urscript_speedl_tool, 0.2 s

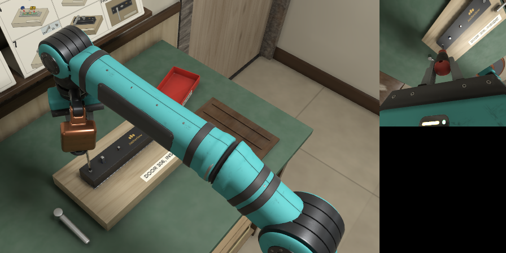R -198 728 614, 0 100 0, 96 0 29, 31. Base. Camera 992, 6 75 66, 100 -8 0

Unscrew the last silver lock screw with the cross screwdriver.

speedl(in_tool([0.002, 0.003, -0.003, -0.01, -0.01, 1.96]), a=5)
rq_move(205)
set_base([0.000, 0.000, 0.00])
